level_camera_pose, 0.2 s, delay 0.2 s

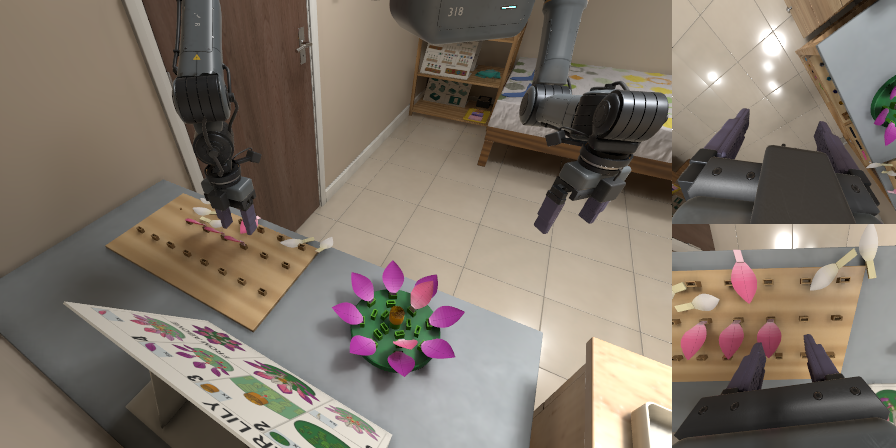R -231 505 559, 1 100 0, 94 0 -35, 54. L 436 430 477, 0 100 0, -97 0 -26, 94. Base. Camera 1421, -1 67 74, 100 2 0
R442626390501600500594500465054 L609608369500600500403500474094 B500500500

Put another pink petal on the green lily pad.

R436629392500600500587500451054 L609607369500600500403500474094
